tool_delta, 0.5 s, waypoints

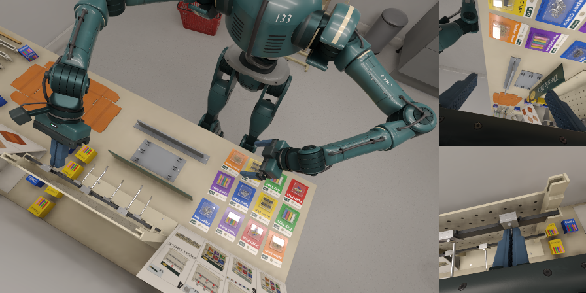R -351 559 189, -33 71 -62, -89 -1 46, 3. L 169 689 262, -57 77 29, -46 0 -89, 110. Base. Camera 878, 8 91 40, 100 -9 0

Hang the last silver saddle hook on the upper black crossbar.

R490499509500500500497 L500500500
